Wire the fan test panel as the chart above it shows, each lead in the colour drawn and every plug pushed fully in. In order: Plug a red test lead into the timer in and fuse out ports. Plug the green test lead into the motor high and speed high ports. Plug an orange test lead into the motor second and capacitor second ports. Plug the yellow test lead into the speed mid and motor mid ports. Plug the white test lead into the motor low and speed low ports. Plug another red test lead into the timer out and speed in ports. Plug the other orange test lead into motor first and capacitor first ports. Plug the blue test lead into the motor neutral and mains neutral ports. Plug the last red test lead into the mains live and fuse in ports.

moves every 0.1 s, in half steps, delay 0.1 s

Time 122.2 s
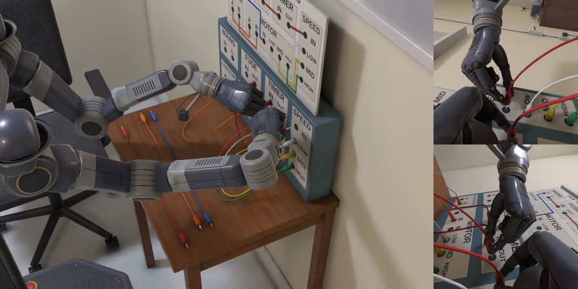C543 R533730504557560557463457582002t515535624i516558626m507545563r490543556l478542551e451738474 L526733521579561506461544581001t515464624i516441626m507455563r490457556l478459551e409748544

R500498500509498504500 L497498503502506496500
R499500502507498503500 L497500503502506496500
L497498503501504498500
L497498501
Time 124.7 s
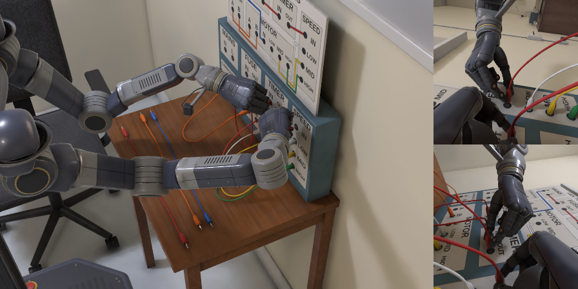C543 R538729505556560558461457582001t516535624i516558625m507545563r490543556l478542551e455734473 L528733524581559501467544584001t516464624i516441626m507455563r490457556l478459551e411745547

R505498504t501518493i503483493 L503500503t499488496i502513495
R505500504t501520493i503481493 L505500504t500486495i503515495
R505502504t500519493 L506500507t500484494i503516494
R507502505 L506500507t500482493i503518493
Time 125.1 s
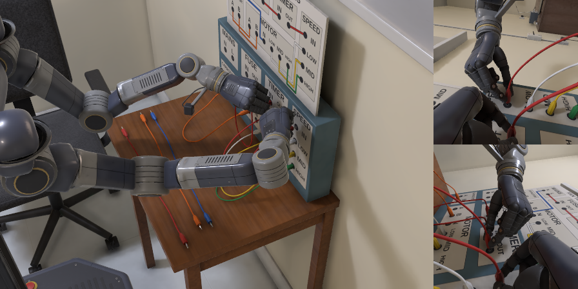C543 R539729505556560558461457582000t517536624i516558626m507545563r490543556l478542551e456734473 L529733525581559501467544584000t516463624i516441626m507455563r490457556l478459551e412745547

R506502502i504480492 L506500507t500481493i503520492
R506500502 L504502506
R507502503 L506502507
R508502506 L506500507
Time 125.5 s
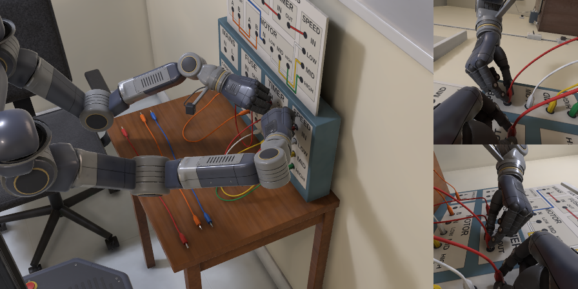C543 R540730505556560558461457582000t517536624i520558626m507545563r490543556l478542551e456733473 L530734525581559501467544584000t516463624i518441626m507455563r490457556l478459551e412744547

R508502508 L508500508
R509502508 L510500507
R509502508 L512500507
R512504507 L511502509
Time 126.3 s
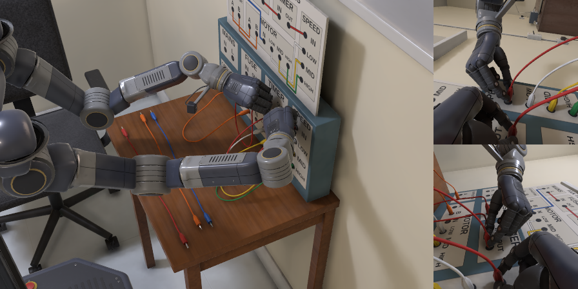C543 R540729506555560558461457581000t517537624i521558626m507545563r490543556l478542551e458732472 L531733526581559501467544584000t517463624i519441626m507455563r490457556l478459551e413743548

hold
hold
hold
Rt502518493
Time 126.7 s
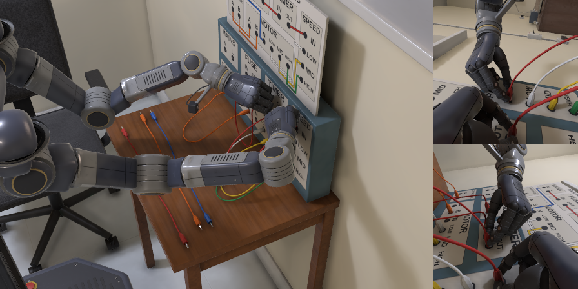C543 R541729506555560558461457582000t517537624i521558626m507545563r490543556l478542551e458732472 L532733526581559501467544584000t517463624i519441626m507455563r490457556l478459551e414743548

hold
Lt501482493i501521491
hold
Rt501510497i498487495 Lt500490497i500512496
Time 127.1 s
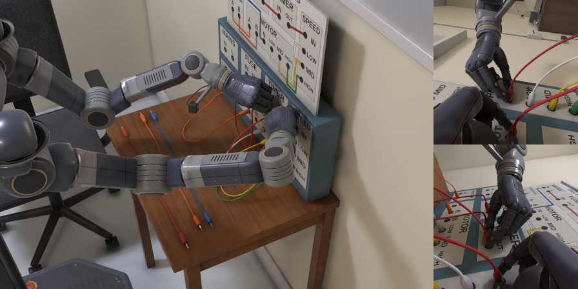C543 R541729506555560558461457582000t517537624i521558626m507545563r490543556l478542551e458732472 L532733526581559501467544584000t517463624i519441626m507455563r490457556l478459551e414743548

R502504505t500501500i500499500 L502502505t500499500i500501500
R495504502t500499500i501501500 L497502503t500501500i501499500
R484504497501502498500t500498500i501502500 L487504494501494498500t500503500i501498500
R472504494501504498500t501496500i501503500 L478502486501492498500t500504500i500498500
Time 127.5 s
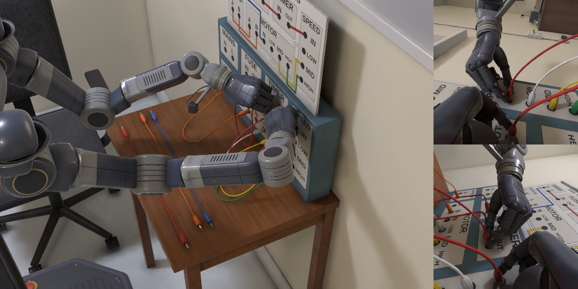C543 R541730506556560558461457582002t517536624i521560627m507545563r490543556l478542551e457733472 L531733526581559501467544583002t517463624i518439627m507455563r490457556l478459551e413743548

R464498489502504496500i500503500 L469500480501494498500t500504500i500498499
R465496489t500498500i500504500m500500502r500499501l500499501 L472496484502496496500t500503500i500498499
R483498495501502498500t498498500i497502499m500499506r500497503l500500503 L484498491i499499500m500501504r500501502l501501502
Ri496501499r500498506l500498505 Lt499502500i498500500m500501506r500502506l501502505
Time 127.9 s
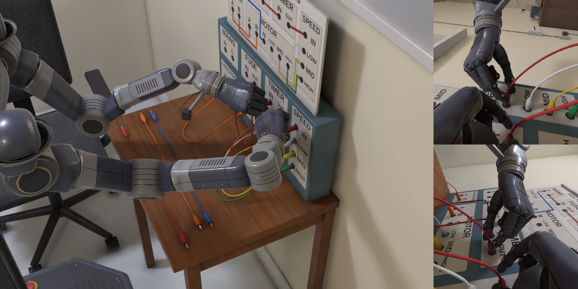C543 R535730504559558557462457582007t517532624i521564626m507545564r490542557l478541552e452738474 L526734523582557506463544582008t517468624i519436626m507455563r490457556l478459551e408748545

Rt498498500m499500506l500499503 L499500502i497500500m500500506r500502504l500501504
Ri497500500m499500506r500500503l501498504 Lm500500506r500503504l500501502
R497494497t499498501i498501500r500500502 L495494502t499503500i499499499m500500502r500502504l500500502
R495486491m500500502r500500502l501499503 L490486502m499500502
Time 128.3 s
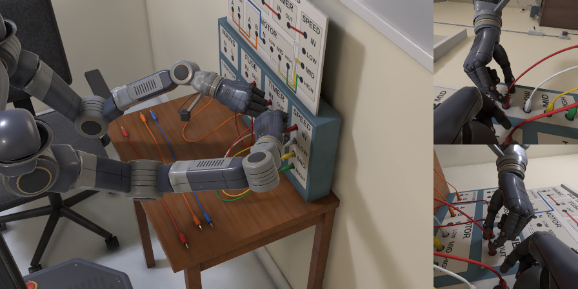C543 R535730504559558556463457582009t515530624i516565626m506544572r490540562l478539557e452738474 L527734523582558506463544582009t516470624i516436626m507456571r490460562l478460555e408748545

R487476484m500500501r500500502 L480476506i499499500m499500502
R473466473499502502500t500499500r500500502l500500502 L462466507499498502500r500500502l500500502
R457470468497508503500r500500502e488508508 L444468513500490504500
R442490468494520504500e461528516 L434484522501480507500m500500501r500499501
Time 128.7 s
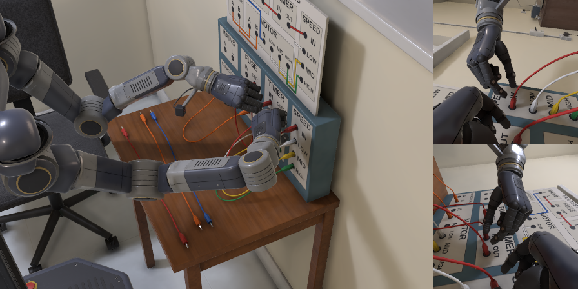C543 R533726500559558556464457583011t515529625i516565626m506544574r490540565l479539559e452738474 L522729524581558506463544582012t515472624i515434625m506456572r490461565l478460557e407749546

R433508473491528505500 L430500531502472510500r500499501l501500501
R433520478491532507500 L431508538502468512500m500501501
R436526481491534507500 L433514539502466512500
R441528481491536507500 L435520539502466512500
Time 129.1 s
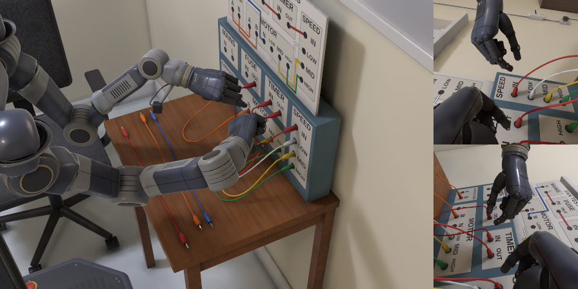C543 R520727493566563540482461590012t515528625i516565626m506544574r490540566l478539560e440747476 L507728531575563522445540573012t515472624i515434626m506456573r490460566l479461559e399755544

R444528482491536507500 L435522539503466512500m500500501
R445528485491534507500e417540479 L434524541503464512500
R448528484491534507500e417536471 L435524539502464512500
R448530484491534507500e418534454 L437524540502466512500
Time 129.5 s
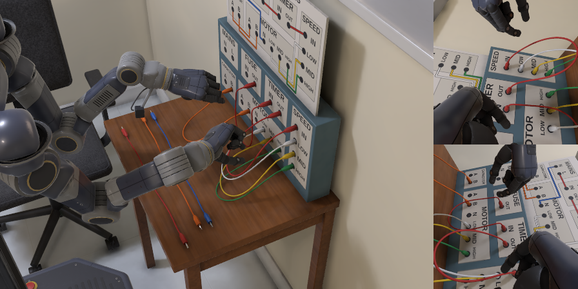C543 R506734488570570514513469594012t515528625i516565626m506544574r490540566l478539560e417759470 L491734542559569542423533554011t515472624i515434626m506457574r490460566l479461559e387761540

R450530485491534507500 L437526540503466514500
R454530486491534507500 L437530540503466514500
R459532489491534507500 L439532539503466512500
R463536490491534507500 L439536539503466512500
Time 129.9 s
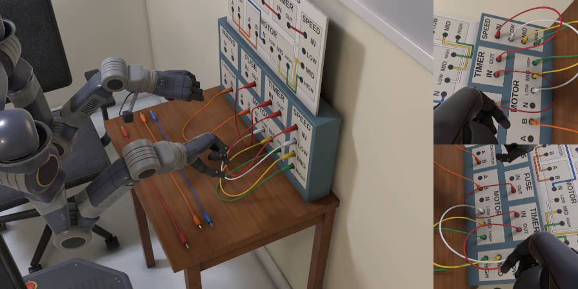C543 R496741484567573490539477589012t515528625i516565626m506544574r490540566l478539560e402765455 L476740552539573556409524533011t515472624i515434626m506457574r490460566l479461559e379763539

R468536493489536506500 L439540541503466512500
R473536493489536506500 L441540542503466512500
R475538493491536507500 L441540542501464513500
R476540494491536507500 L440540544501464513500
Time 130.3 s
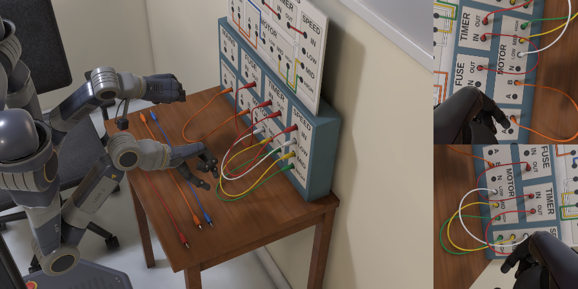C543 R490748481560574470559485579012t515528625i516565626m506544574r490540566l478539560e399766445 L464748560520574564402517511011t515472624i515434626m506457574r490460566l479461559e372765539

R478540495491536505500 L440540544503466512500
R478540495491534505500 L440542544503466512500
R478540495491534507500 L440540544502466512500
R480538496491534507500 L442538543502468512500
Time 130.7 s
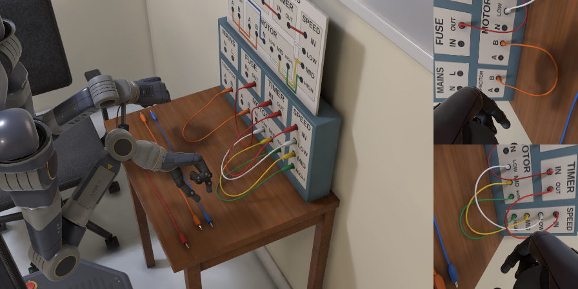C543 R485757479546574451579492561012t515528625i516565626m506544574r490540566l478539560e399766443 L450757570496574567401508485011t515472624i515434626m506457574r490460566l479461559e365766539

R485534495493530506500 L449534537502472510500
R486526496493522506500 L459526528503478508500
R491516496496514505500 L473516517501486507500
L489506506
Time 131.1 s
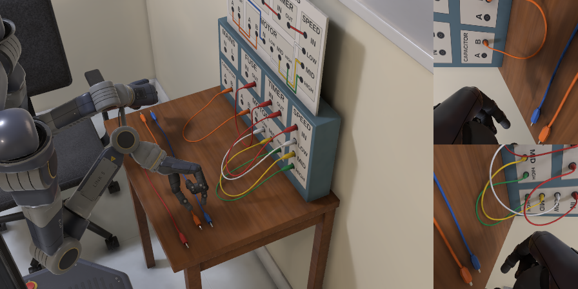C543 R481765478530572438590499543012t515528625i516565626m506544574r490540566l478539560e399766447 L438765578476572565407501465011t515472624i515434626m506457574r490460566l479461559e359766539

R498500499500502500500 L498500499500498500500
hold
hold
hold
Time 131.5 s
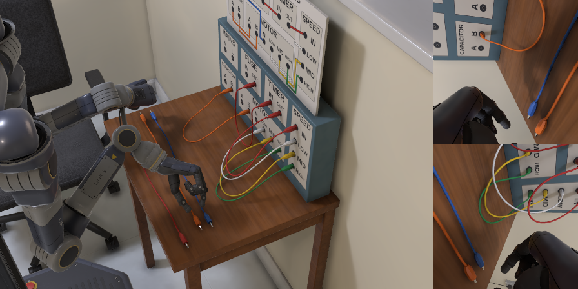C543 R480766478528572437592500540012t515528625i516565626m506544574r490540566l478539560e399765448 L437766579473572564408500462011t515472624i515434626m506457574r490460566l479461559e359766539

hold
R499500497 L501500498
R500500496
hold
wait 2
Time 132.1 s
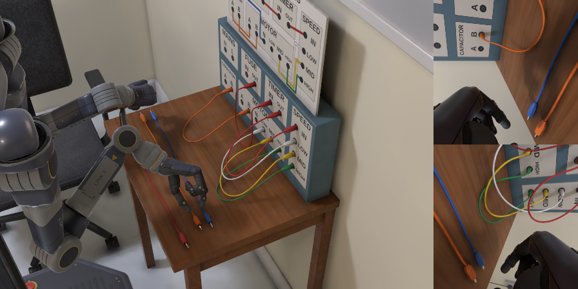C543 R480766478528572437592500540012t515528625i516565626m506544574r490540566l478539560e399765448 L437766579473572564408500462011t515472624i515434626m506457574r490460566l479461559e359766539

R497520501493500497500 L499522497506502502500
R495544502487500494500 L500544496513502506500
R495550502487500494500 L500550496513502506500
R497546501489502495500 L499548497510502502500
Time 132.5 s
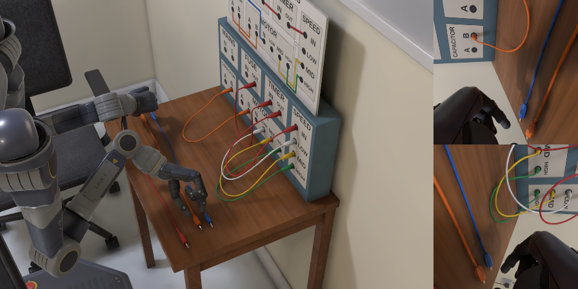C543 R480773478530566431592500540012t515528625i516565626m506544574r490540566l478539560e399766443 L437773578472567569407499463011t515472624i515434626m506457574r490460566l479461559e355766539

R498540499 L499540497506502501500
R497532501 L499530497
R497518501 L498516499
L498506499
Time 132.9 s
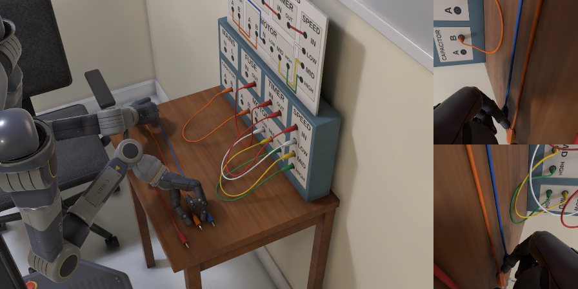C543 R480779478530564429592500539012t514528625i515565625m506544574r490540566l478539560e400766441 L437779578472564571407500464011t514472624i515434626m506457574r490460566l479461559e352765539

hold
L500502500499500502500
hold
Rt501500500 Lt501500501
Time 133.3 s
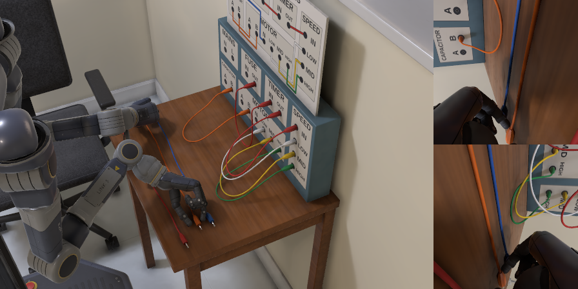C543 R480780478530564429592500539012t514528625i515565625m506544574r490540566l478539560e400766441 L437780578472564572407500464011t514472624i515435625m506457574r490460566l479461559e353765539

Rt502500500
hold
Rt501505500i500496500 Lt502495500i501505500
R501500498t501506500i501495500 Lt501493500
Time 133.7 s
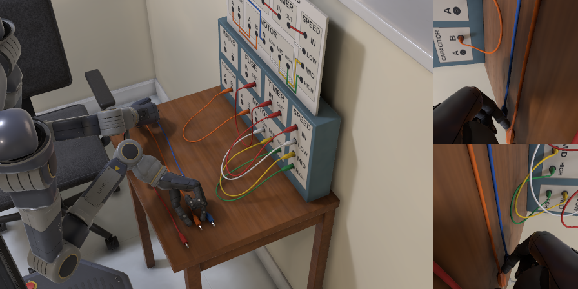C543 R480780478530564429592500539012t514528625i515565625m506544574r490540566l478539560e400766441 L437779578472564572407500464011t514472625i515435625m506457574r490460566l479461559e353765539

R501500498500500500500i501494500 L498500499i501506500
R499500497t501506500i501493500 Lt501493499i501508499
Ri501493500 Lt501494499i501508499
Rt500505500i501492500 Lt500494500i501508500
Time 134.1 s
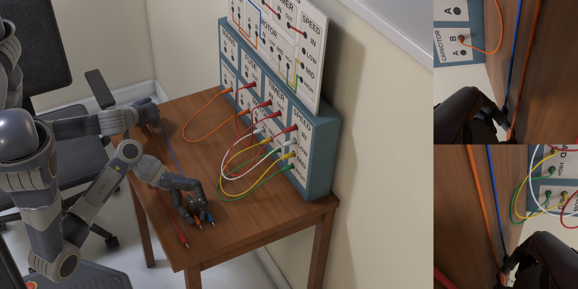C543 R480779478531564430592499539002t515535625i515561627m506544574r490540566l478539560e400766441 L438779578472564572407500464001t515464625i515439626m506457575r490460566l479461559e353765539

Rt500503499i501494498 Lt500495499i501507498m500500499r500500499
Rt501508497i502489496m500500498r500500498l501500498 Lt501490496i502512495m500500497r500500497l500500498
Rt502514495i503484494m500500497r500500497l501500497 Lt502485494i503516493
Rt502516494i503484493m500500497 Lm500500497r500500497l501500497
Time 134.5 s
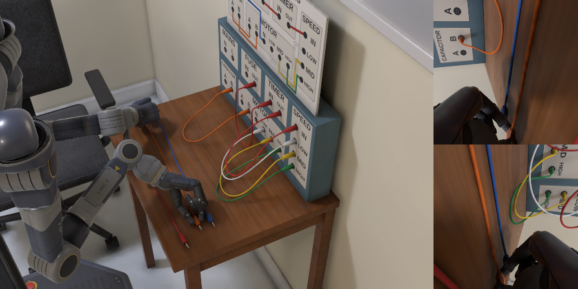C543 R480779478531564430592499539000t515536624i516559626m506544572r490540564l479539558e400766441 L438779578472564571407500464000t515463624i516441626m506456572r490460564l479460557e353765539

Ri503483494m500500497r500500497l501500497 Lt502485495m500500497r500500497
Rm500500497r500500497 Li503516494m500500497r500500497l501499498
R498498499m500500497l501500497 L496498500m500500497r500500497l500500498
R498486499499498502500m500500497r500500497 L496486498
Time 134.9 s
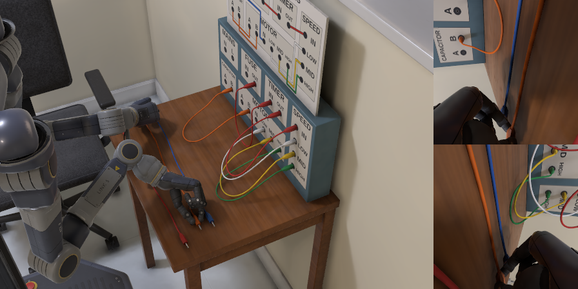C543 R480779478531564429592499539000t515537624i516559626m506544569r490540561l479539555e400766441 L437779578472564571407500464000t515463624i516441626m506456569r490460561l479460555e353765539

R496472498500496500500t501512496i502485495m500500497l500500498 L499472497500504500500t502487496i502514496m500500497r500500497l500500498
R495466502500490500500t501508498i502490497m500500497r500501497l500501498 L501466494500512500500t501492497i501509497m500500497l500499498
R493466506500482500500t501507498i502492497m500500497 L498466490500518500500t501493498i500508498m500500497r500499498
R492468508500476500500t501508498 L498468488500522500500m500499498l500499499
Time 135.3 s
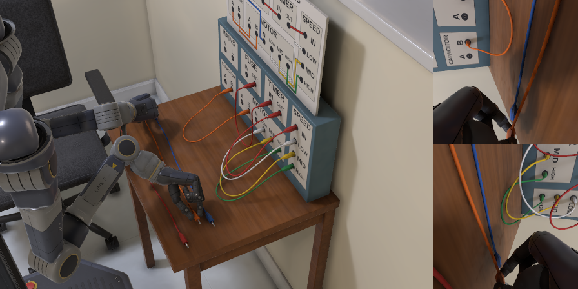C543 R479773479536564432588500547001t515535625i516558626m506544565r490541558l479540552e400766439 L438773577478564573404500471001t515464624i516441626m506456565r490460558l479459552e352765539

R492470508500476500500r499502500l500501500 L500470489500524500500i501507498r499498500
R492474508500480500500 L500474491500520500500
R493480506500486500500 L499480493501514498500
R495490502500492500500 L500490496501508498500
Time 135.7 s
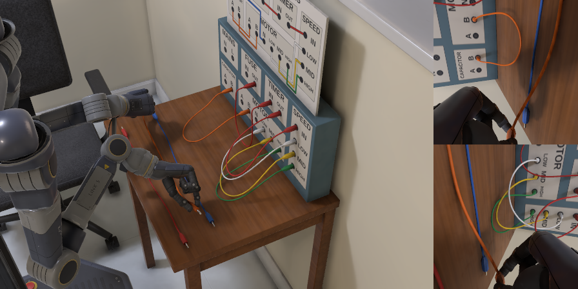C543 R478767481546564438580500560001t515535625i517558626m506544564r490542558l479541552e400765435 L438767575489564576401500486001t515464625i516441626m506455564r490458558l478459552e348765539

R498496499
L498498499
hold
R497498503t501510497i500491497m500500501 L500498500500502500500t502490497i502509497m500501501l500500501
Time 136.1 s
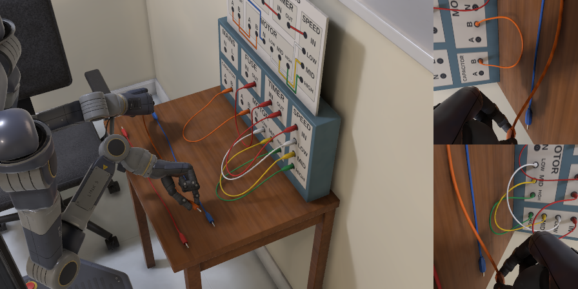C543 R478767481547564439579500561001t515535625i517558626m506544564r490542558l479541552e400765435 L438767575490564576401500487001t515464625i516441626m506455564r490458558l478459552e348765539

R494496519503492499500t502511497i501490497m500501500r500500499 L507496505498508499500t502489497i502510497m500501500r500499499l501500500
R488490538504482500500m500501499r500501499l500501499 L516492509497516497500m500500499l500500499
R484484558507472499500r500501498 L525488513497526497500r500499498
R479482574507466499500i501489497m500500499 L530486517496532494500m500499498
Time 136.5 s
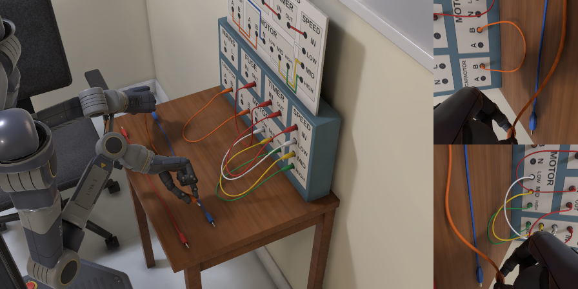C543 R476765489554566447571498570001t516536625i516559626m506545564r490543557l478542552e400765436 L442766577500566575400501499001t515464625i516441626m506455564r490457557l478459551e347765539

R477480579507464499500 L533484519494534493500t501489496i501511496
R477478579509464500500 L533482519494534493500t502487495i502513495
R479480578510464498500 L535482520497534492500t502485494i502515494
R479480578508464497500t501512496i502488496 L535482520497536492500t502483494i502517494l500499500
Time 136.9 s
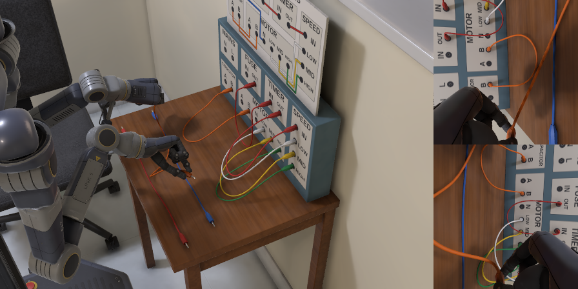C543 R473761505565568465553494585001t516536625i516558626m506545563r490543556l478542551e400766439 L450762581520568571403506521001t515464624i516441626m506455563r490457556l478459551e349765537

R479480578507464499500 L535482520494536493500t503481493i503519493
R479480578509464500500t501514495i502486495e490500533 L535482520494536493500t503479492i504520492
R479480578509464500500t501512496i502488496l500500499 L536484518497536492500
R481480579509462500500t501511497i502489497 L536484518497536492500
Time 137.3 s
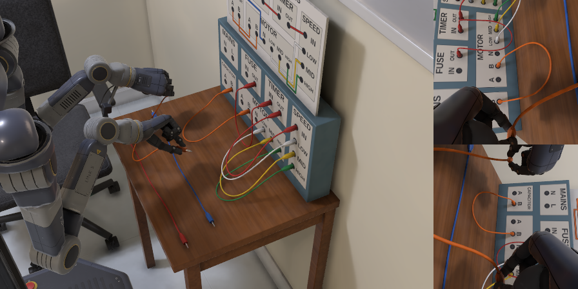C543 R468757527572568491524487596001t516536625i516558626m506545563r490543556l478542551e399766448 L460759586544568559414513549000t515463624i519442626m506455563r490457556l478458551e361766537

R494484580510464498500t501513496i502487496 L535482520494534493500i501521491
R505490583510466498500t501515495i503485495 L535482520494534493500
R530500583507470499500t501517494i503483493 L530486515496528494500e563488521
R553510579504474500500t501518493i503481492 L525488513498524495500t506484494i490515493
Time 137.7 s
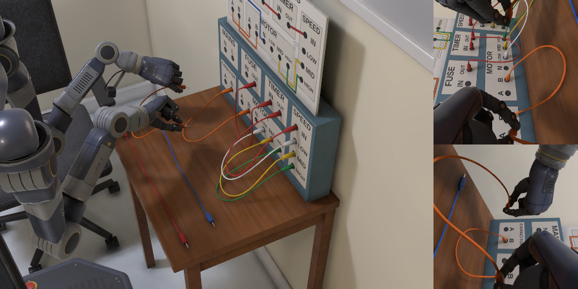C543 R470755546573568513499482598000t516536625i517558626m506545563r490543556l478542551e399764460 L468755590560567544429519568000t509455621i529447625m506455563r490457556l478458551e375764542

R566512574507474499500t502521492i503480491 L524492510498524495500t507491497i489511495
R569512567507472499500i503479491 L524498515495526496500t508498501i490508497
R566510548507468499500e547478553 L526506516495530496500t512498501i497510497
R560506533509466500500 L530510517496532494500t510493499i500510497
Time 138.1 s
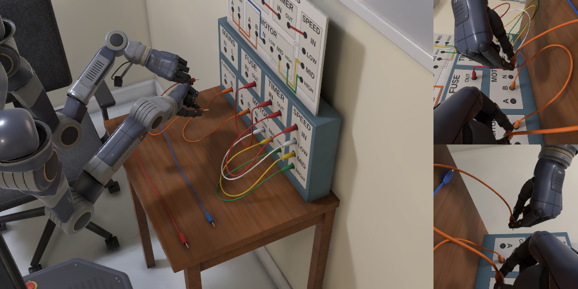C543 R484757562568566531478478595000t515536625i516558626m506545563r490543556l478542551e406759474 L475755592570566528445523580000t509462624i516441626m506455563r490457556l478458551e386761549

R555506524509470500500 L535514515496530494500t505489497
R552510520507474499500 L539518515498524495500t500489496
R547516522504484500500 L543522512499512497500
R542518525503494499500 L544522508500504500500
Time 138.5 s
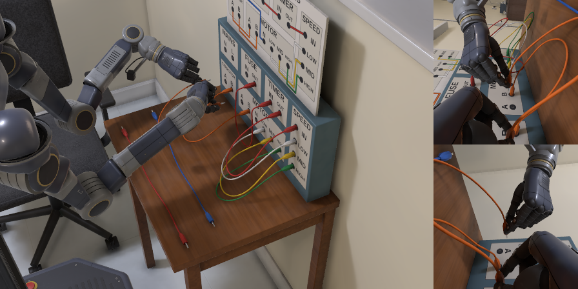C543 R494759568561564546462474589000t515536625i516558626m506545563r490543556l478542551e415756479 L482759595576564515461527588000t510463624i516441626m506455562r490457556l478458551e393757555

R536518522t502519493i503481493 L543520507t502488496i502512495
R531518518t502521492i503479492 L536516507t502487496i503514495
R518510510 L521510502t503489496i502512496
Rt502519493i503482493 Lt503490497i501510497
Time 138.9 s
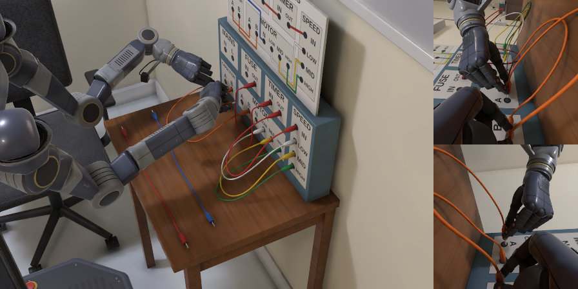C543 R502763573561564547461473588000t515536625i516558626m506545563r490543556l478542551e423751483 L492763597576564514461527588000t508462624i517442626m506455563r490457556l478458551e398753559

Rt502517494i503484494m500500499 Lt504490497
Rt501511497i502490497
hold
hold
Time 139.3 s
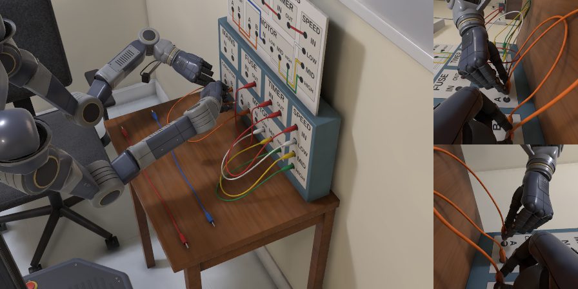C543 R502763573561564547461473588001t515536625i516558626m506545562r490543556l478542551e422751483 L491763597576564514461526588000t508463624i516441626m506455562r490457556l478458551e398753558

hold
R503500499501498498500 L501500498500488500500
R507500499501494498500 L503502499501478498500
R509500495501494498500 L503502499501474498500
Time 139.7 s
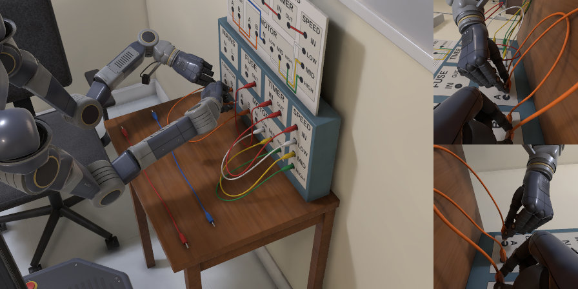C543 R503764573561563548459473587001t515536625i516558626m506545562r490543556l478542551e423751483 L492764598575564519456527586000t508463624i516441626m506455562r490457556l478458551e397754557

R509500495501496498500 L504502502500474500500
R508500497 L505500504500484500500
R511498496 L504498506501494498500
R508500497 L503500508
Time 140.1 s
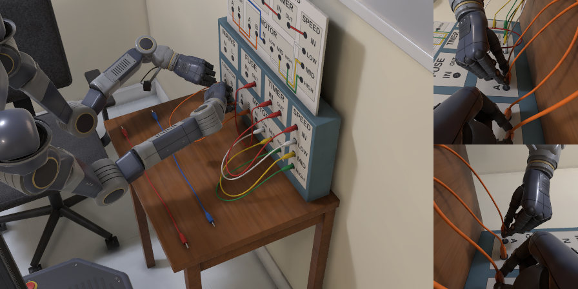C543 R505764573560563549457474586001t515536625i516558626m506545562r490543556l478542551e426749484 L493764599571564529444527578000t508463624i516441626m506455562r490457556l478458551e394756553

R505500498 L504500506
R504498500
L502496501
R502498501 L504498502501506498500
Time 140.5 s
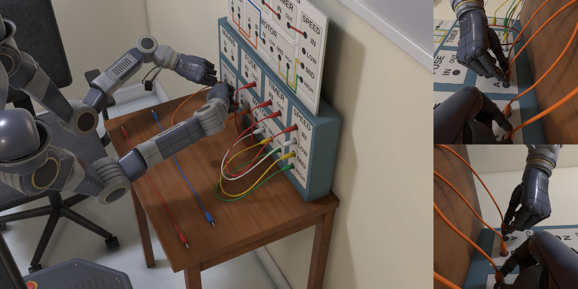C543 R507764573560563550457473586001t515536625i516558626m506545562r490543556l478542551e427749484 L494764600572563530444527578000t508462624i516441626m506455562r490457556l478458551e395756553

L504498502503512497500t503488496i501511496
R502498501 L504498502503514497500t503486496i502513496
R504498502 L504498502502516496500t502484495i502515495
Rt501512496i501488496 L506498502502518496500t502482494i503517494
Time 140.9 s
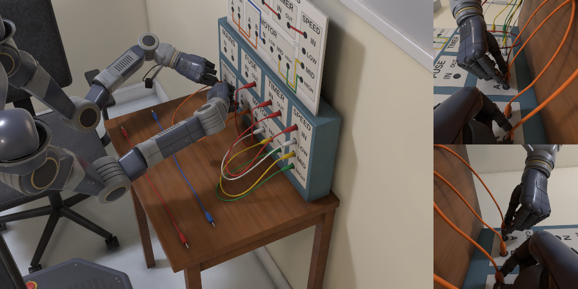C543 R507764574560563549457474586001t516536625i516558626m506545562r490543556l478542551e427748484 L494764601576561523453527584000t508462624i517442626m506455562r490457556l478458551e397754557

R504498500t501514495i502486495 L506500502502518496500t501480492i502518493
R506500501t501516494i503484494 L506500501502518494500t502479491i502519492
R509500500t500517493i503482493 L506500502504516495500t504480492
Rt500519492i503480492 L507500503503510497500t513487496i503515493
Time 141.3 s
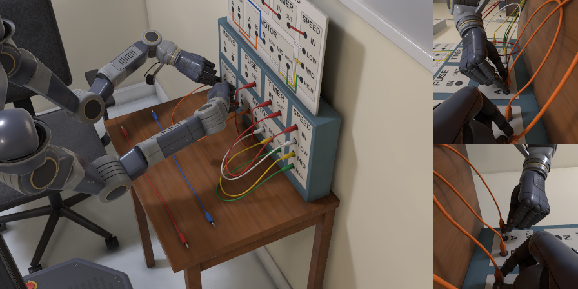C543 R507764574560563550457474586000t517536625i517558626m506545562r490543556l478542551e428748485 L495764601580559515463527589000t505449618i518455621m506455562r490457556l478458551e399751560

R509498500t500521492i503478491 L504498500t510496500i501504498
R509498500i504479491 L503498499t508513507i498488506m500502512r500503510l501503509
R507498499 L503500499t506510506i497489506
R507502499t500520492i498478490 L504500502t506508505
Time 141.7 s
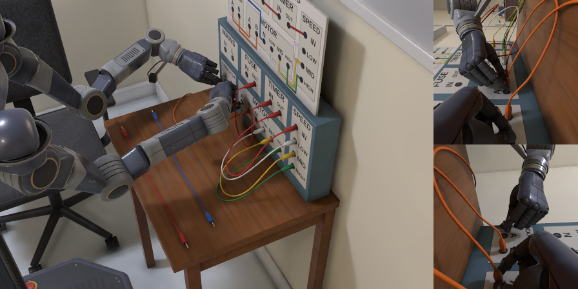C543 R509764574560563549457473586000t517537624i522558627m506545562r490543556l478542551e428747485 L496764601580558513466526590000t508450620i519457621m506457568r490459561l478460556e401750562

R509502500 L506500502t507504502i499495502m500500502r500500502l500500501
R506504502t502519493i495477490 L506498501t508502501i500497501m500500497r500500497l501500497
R503506499t505518493i490477489 Lt507505502i500495502
R501496498t508517494i494477489 L499500497m500500497r500500497
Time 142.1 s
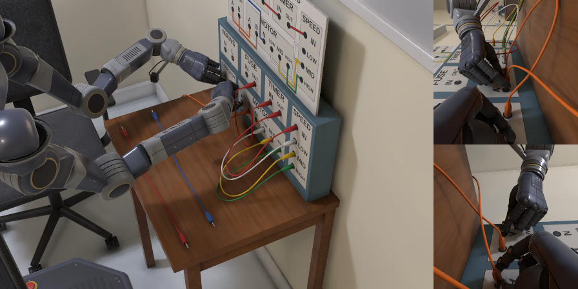C543 R509764574560563550457473586000t512539623i518558626m506545562r490543556l478542551e429747485 L497764602581558513466526590000t508450620i519457622m506456571r490460563l479461557e402749563

Rt510518493i501479491 Lt506505502i500494503m500500497r500499498l500499498
L498500499r500499498
Rt501510497i502489496m500500501l501500501 Lt505505502
R499506497500500500500t500504499i501495498m500500502r500500501
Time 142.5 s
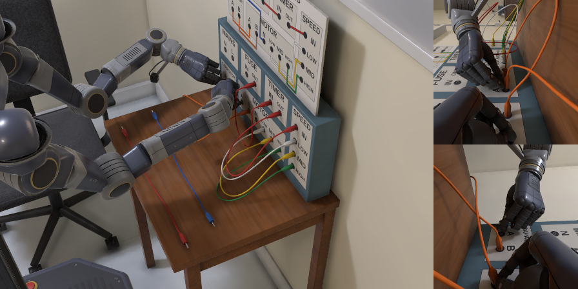C543 R510762574561562550457473586000t516542623i517552624m506545562r490543556l478542551e429746485 L497765602580558513466526590000t508450620i519456623m506456569r490459561l479460555e402749563

Rt500502500i501496499m500499504r500499503l501499503 L499498497i500494502
Rt500497501i499503501m500499510r500497509l501497508 Lt504505502i501494503
Rt500499501i499504501m500499507r500498506l500498505
R497506497t500488501i498512500 L497498497t503507502i501493503
